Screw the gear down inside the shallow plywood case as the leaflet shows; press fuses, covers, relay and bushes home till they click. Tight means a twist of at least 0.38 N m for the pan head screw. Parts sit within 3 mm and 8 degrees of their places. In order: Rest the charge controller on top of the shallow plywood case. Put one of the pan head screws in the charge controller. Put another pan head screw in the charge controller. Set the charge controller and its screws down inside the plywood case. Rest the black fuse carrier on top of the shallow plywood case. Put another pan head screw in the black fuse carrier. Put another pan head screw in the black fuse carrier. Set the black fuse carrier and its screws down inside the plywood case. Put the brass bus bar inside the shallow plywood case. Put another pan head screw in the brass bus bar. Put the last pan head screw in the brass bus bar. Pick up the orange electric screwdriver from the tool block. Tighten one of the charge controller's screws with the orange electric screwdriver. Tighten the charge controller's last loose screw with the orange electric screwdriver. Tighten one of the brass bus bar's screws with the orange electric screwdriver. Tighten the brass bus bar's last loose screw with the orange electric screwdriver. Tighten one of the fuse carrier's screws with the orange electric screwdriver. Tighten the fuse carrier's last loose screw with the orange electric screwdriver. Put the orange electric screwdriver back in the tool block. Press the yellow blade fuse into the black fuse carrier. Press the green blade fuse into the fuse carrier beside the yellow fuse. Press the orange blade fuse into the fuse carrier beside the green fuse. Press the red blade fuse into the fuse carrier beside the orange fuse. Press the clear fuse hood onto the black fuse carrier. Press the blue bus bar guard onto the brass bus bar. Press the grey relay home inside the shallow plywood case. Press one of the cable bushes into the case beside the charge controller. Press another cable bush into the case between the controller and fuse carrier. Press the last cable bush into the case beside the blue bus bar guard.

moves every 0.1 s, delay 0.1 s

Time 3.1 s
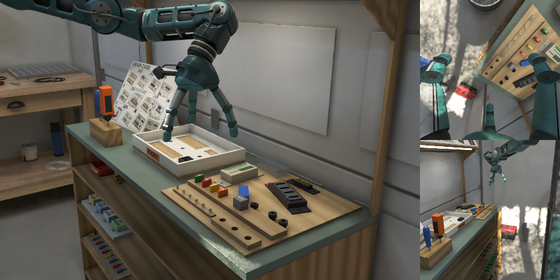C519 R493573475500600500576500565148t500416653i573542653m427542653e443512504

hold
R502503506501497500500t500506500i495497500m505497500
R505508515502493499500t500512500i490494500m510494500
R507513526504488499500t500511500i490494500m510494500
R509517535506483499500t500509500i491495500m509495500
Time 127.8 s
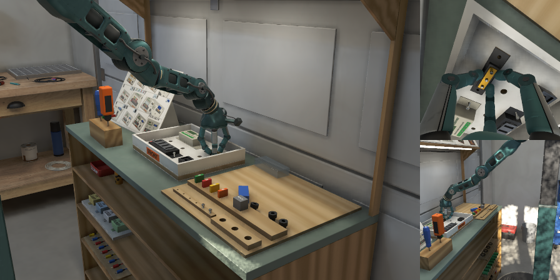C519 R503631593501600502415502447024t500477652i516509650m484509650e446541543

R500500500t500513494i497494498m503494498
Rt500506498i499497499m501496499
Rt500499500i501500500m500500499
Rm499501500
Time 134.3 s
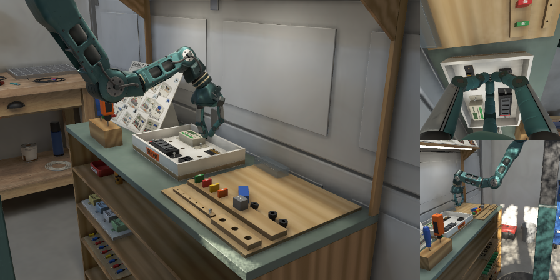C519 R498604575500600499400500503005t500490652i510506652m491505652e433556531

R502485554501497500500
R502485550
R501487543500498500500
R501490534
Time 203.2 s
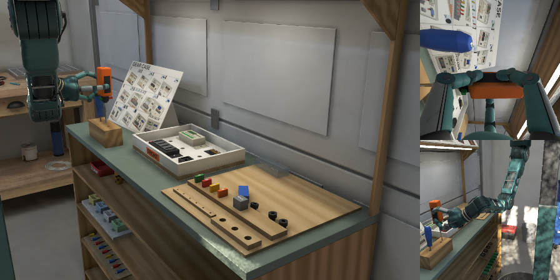C519 R396583646584501554525410463042t500476648i519511649m464521652e379579549

R501504497505500498500
R500506498
R500507499
R500507500
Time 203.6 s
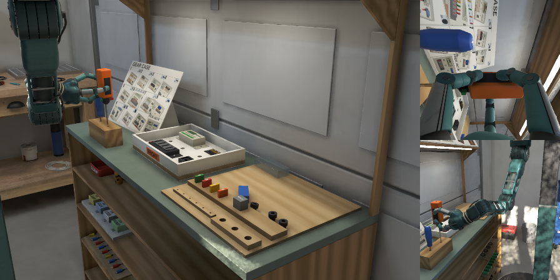C519 R397585646584496554523412458042t500476648i519511649m464521652e379580547

R500505500
hold
R500499499
hold
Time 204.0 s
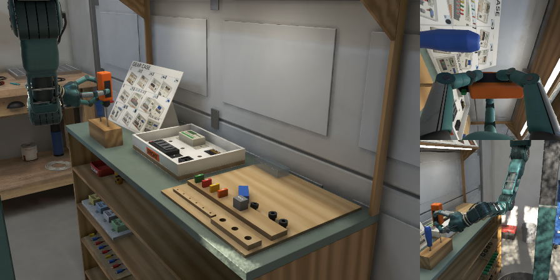C519 R397587646584496554523412458042t500476648i519511649m464521652e379581547

R500500499
R500509500
R500520500
R500526499
R500525499
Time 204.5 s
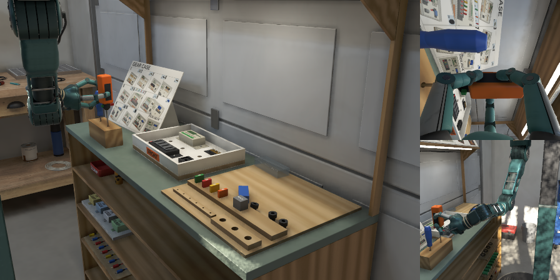C519 R397593646584496554523412458042t500476648i519511649m464521652e379581547

R500520500
R500514500
R500507499
hold
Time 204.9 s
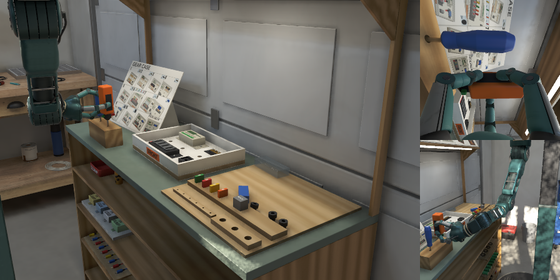C519 R397601646584496554523412458042t500476648i519511649m464521652e379581547

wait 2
Rt500503499i492495496m526485491
R500500500t500493502i503502501m515492496
Rt500480504i517510504m500500499
Rt500476504i523513504m494504500
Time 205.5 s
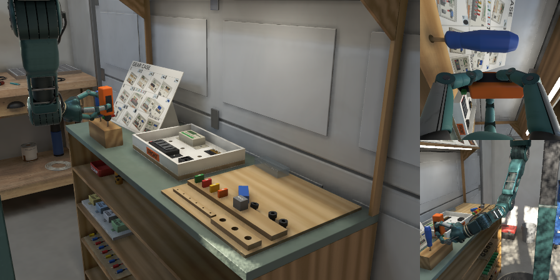C519 R397601646584496554523412458045t500473649i521512649m464521652e379581547

Rt500478502i523513502m492505500
Rt500491500i513507500
Ri504502500m497502500
Rt500501500
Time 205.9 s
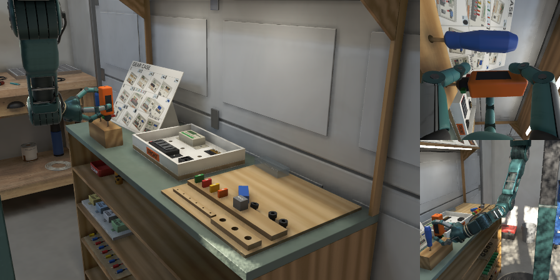C519 R397601646584496554523412458084t500449653i544525652m457525652e379580547

R496500497t500501500
R487500491
R481498485500500499500t500505500i496498500m504497500
R479493480500500498500t500510500i491495500m509495500
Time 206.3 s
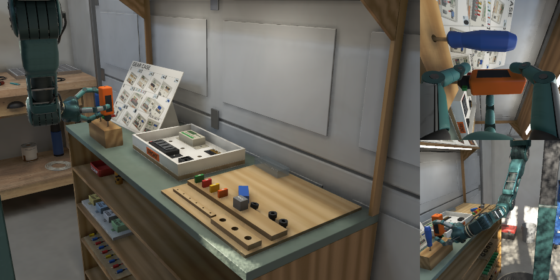C519 R393601643584496554523412458083t500450652i543525653m457525652e377581545

R490491474496499494500t500512500i490494500m510494500
R514493467489498487500t500512500i489494500m510494500
R533496462483497483500t500512500i489494500m510494500
R539499460479496481500t500512500i489494500m510494500
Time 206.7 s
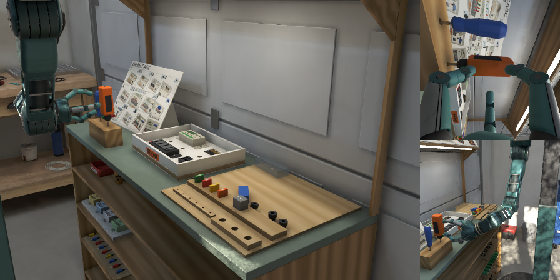C519 R393598631581492557512406469056t500465653i532519653m468519652e382590533

R539502460477496481500t500512500i489494500m510494500
R539504460477496483500i490494500m510494500
R538505461476496484500t500505500i495497500m504497500
R538506461475495485500t500504500i496498500m504497500
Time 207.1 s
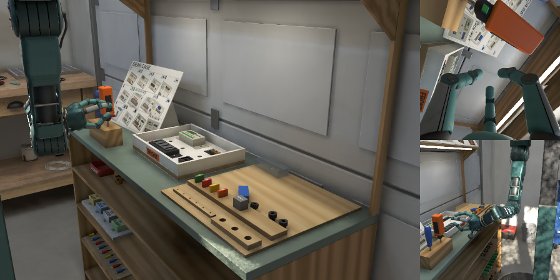C519 R410599614574493566488401503029t500478653i520511653m480512653e394597515

R539506461474494487500t500504499i495497498m504498498
R539506460474494489500t500511495i485491492m514492493
R538507461474494491500t500501499i498499499m502499499
R537507462473493492500t500497501i503502502m498501502
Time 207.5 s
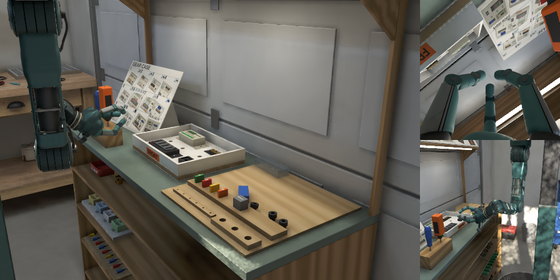C519 R426602597567507574468413537010t500486650i510506649m488507649e401598498

R538507462473492493500
R538507462473492495500
R537508462473491497500
R537508463474491498500
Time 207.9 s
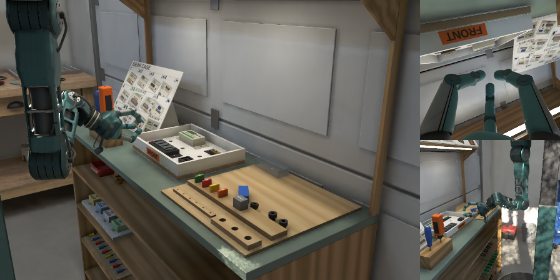C519 R442606580559532574455437563021t500481652i516509652m484509652e400597486

R537508463474490499500
R538508463473490500500
R538509463474489502500
R538509464474489503500
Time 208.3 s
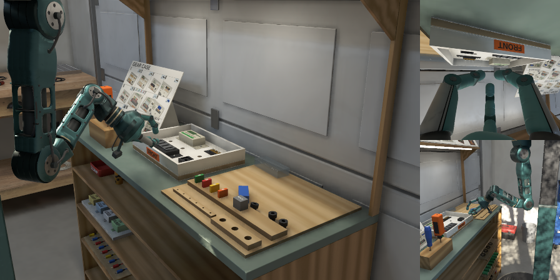C519 R458610564547560565444464574021t500481652i516509652m484510652e394597487

R539508464475488504500
R539509464475488505500
R539509464476487506500
R539510464476487507500
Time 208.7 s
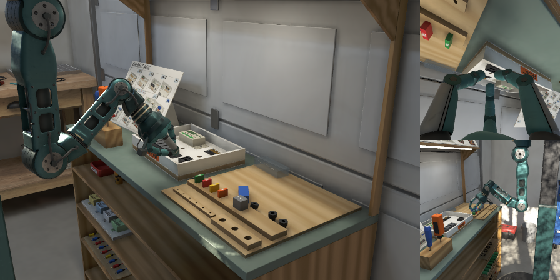C519 R473614547531583546431487572021t500481652i516509652m484510652e401598500

R539510463477486508500
R539510464478486509500
R537509466479486509500
R533508469481487508500
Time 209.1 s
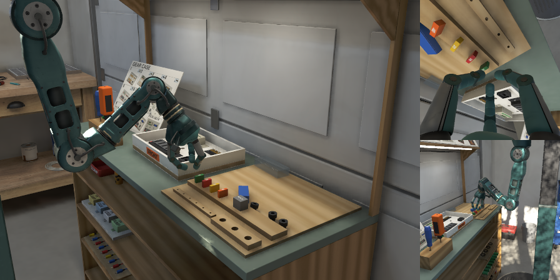C519 R489619531512597521419498558021t500481652i516509652m484510652e418596507

R528507474485489507500
R521506481489491505500
R513503488493494503500
R506501495496498501500
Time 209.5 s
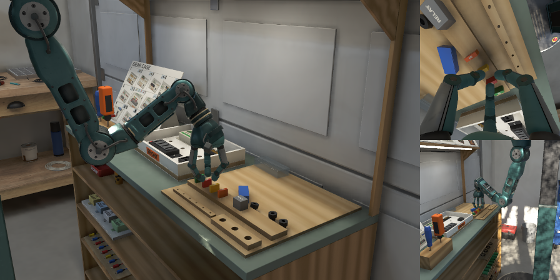C519 R500622520500600502410499545021t500481652i516509652m484510652e428594508

R502500499
hold
hold
hold
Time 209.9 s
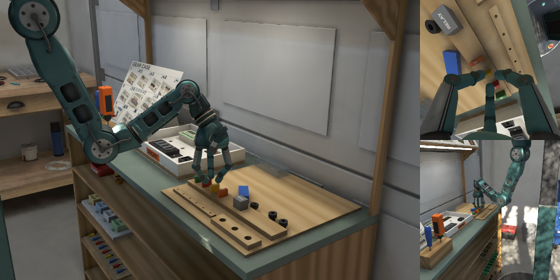C519 R501622519500600500410500544021t500481652i516509652m484510652e428593508

hold
hold
R500501501
hold
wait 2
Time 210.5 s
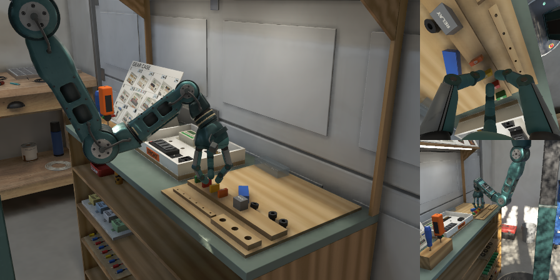C519 R501623519500600500410500544021t500481652i516509652m484510652e428593508

R500507500
R500514500t500502500i498499500m502499500
R500515500t500504500i496498500m504498500
R500511500
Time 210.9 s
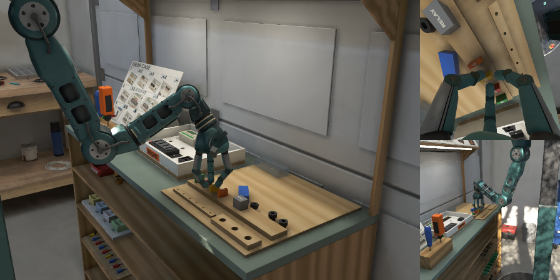C519 R501627519500600500410500544018t500482652i515509653m485509652e427594508

R500507500t500504500i496497500m504498500
Rt500504500i496497500m504498500
Rt500504500i496497500m504498500
Rt500502500i495497500m501500500
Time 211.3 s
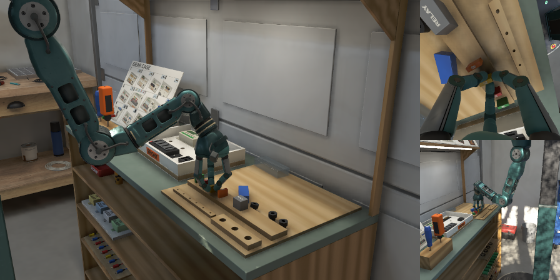C519 R501629519500600500410500544009t500487652i511506653m488507653e426594508

Rt500503498i495497497m505497497
Rt500511494i486492490m515491490
Rt500515492i483490487m520488487
Ri486492490
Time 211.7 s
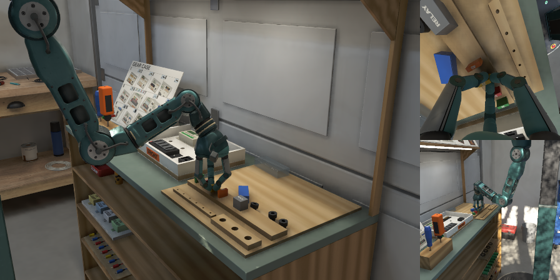C519 R501629519500600500410500544004t500488651i506504650m490506652e426594508

R500498500i487493492
R500493500m518489489
R499485501i487492491m518489488
R497477506t500514492m519488487
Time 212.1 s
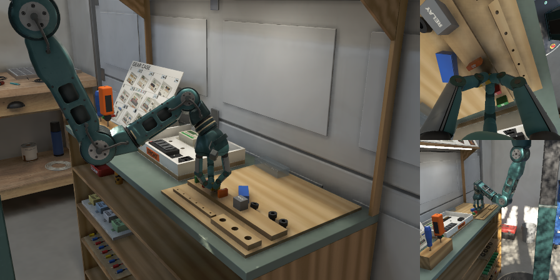C519 R501626520500600500410500544003t500488651i506503650m490506652e427594508

R493473514
R486474527t500515491i486492490m519487486
R480479538t500517490i483490488m522486484
R476485544501500500500t500519489i481489486m524484482
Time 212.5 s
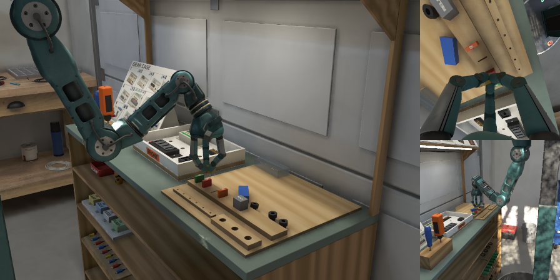C519 R495615530501600500410501544003t500489651i506503650m490506652e429593513

R475490547m524484481
R475494548m524484481
R475496547500501500500t499519488m524484481
R475498548m524484481
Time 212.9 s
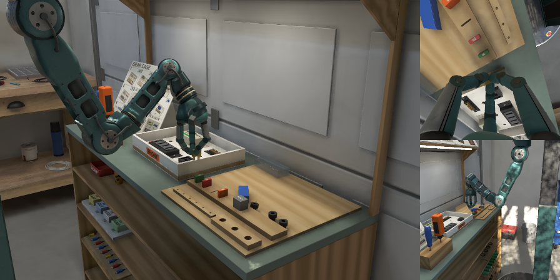C519 R484612551502600500410501545003t500489651i506503650m490506652e427591522

R474500548501500500500m524483481
R474501548m524483481
R474502548501500500500t499519489i482489487m524483481
R475502548501500499500t499519489m524483481
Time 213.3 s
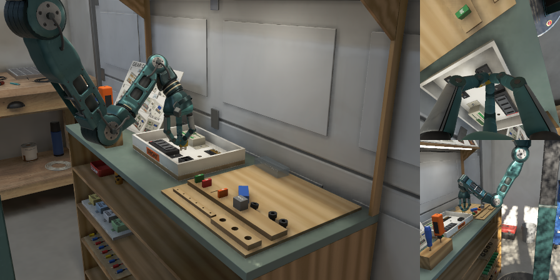C519 R473612572502600501411501545002t500489651i506503650m490506652e424589532

R475503547t499519489m524483481
R475504547501500500500t499519489m523482481
R475505547501501500500t499519488m523482481
R474506547t499520488m523482481
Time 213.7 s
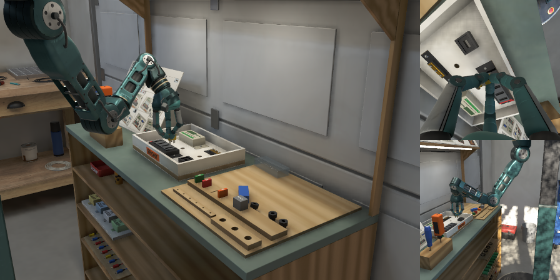C519 R462614592503600501411502545002t500489651i506503650m490506652e420583544

R475506547501500500500t499520488m523482480
R477507543502500499500t499520488i482490487m523482480
R480507537t499520488m523482480
R485507527t499520488m523482481
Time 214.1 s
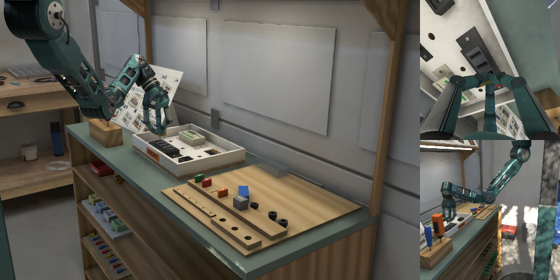C519 R452617611504600502411503546002t500489651i506503650m490506651e416576556

R490506519t499520488i483490488m523481481
R495504510t499520488m523481480
R499501503t499520488m523481480
Rt499520488m523481480
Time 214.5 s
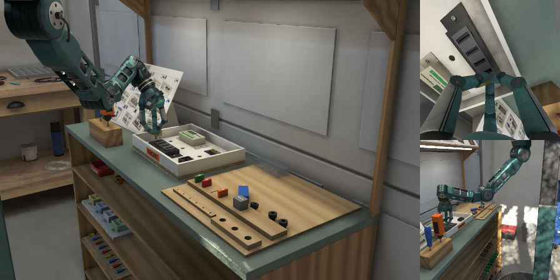C519 R449619616504600503411503546002t500489651i506503650m490505651e415572559

Rt499520488m523481480
Rt499520488m523481480
Rt499520488i484490489m523481480
R500503500500499499500t499520488m523481480
R500508499501498498500t499520488m523481480
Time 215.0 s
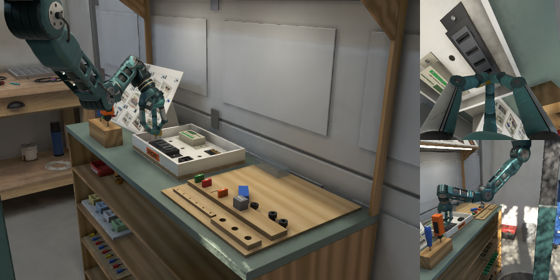C519 R449619616504600503411502546002t500489651i506503650m490505651e415573559

R500511498t499521487m523480480
R500510499t499521487m523480479
R500506500t499521487i484491489m523480479
Rt499520487m523480480
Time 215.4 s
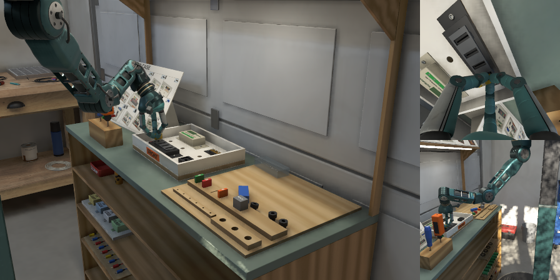C519 R449623616506600504410504544002t500489651i506503650m491505651e415574557

R501502500t499520488m522481481
Rt499520488i485491490m522480481
Rt499520488m522480480
R500503500t499520488m522480480
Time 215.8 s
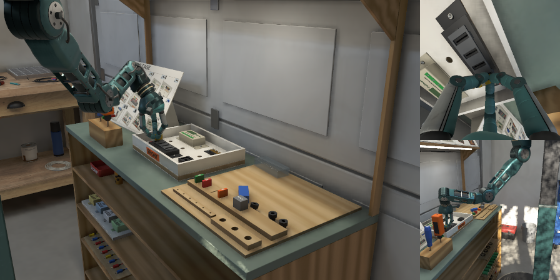C519 R449623616506600504410503544002t500489651i506503650m490506651e415574557

R500506500t499520488m522480480
R500508500t499520488m522480480
R500510500t499520488i486491490m522480480
R501510500t499520488m522480481
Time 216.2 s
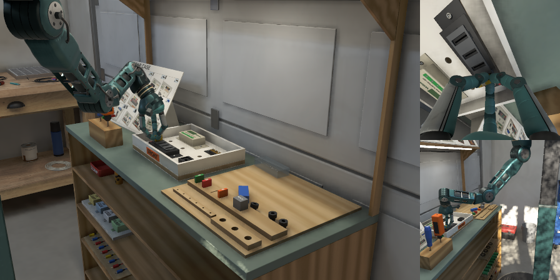C519 R449624616506600504410504544002t500489651i506503650m491505651e415574557

R501512500t498520488i486491491m522480481
R501512500t498520488m522480481
Rt498520488m522480481
Rt498520488m522480481
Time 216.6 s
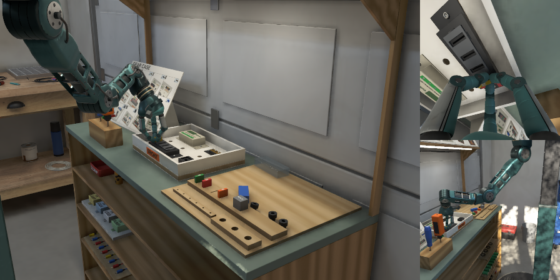C519 R449626616507600505410504544002t500489651i506503650m491505651e415574557

Rt498520488i486492491m522480481
Rt498520488m522480480
R501506500t498520488m522480481
R500502500t498520488m522480481
R500500500t499510494i493496496m512489491
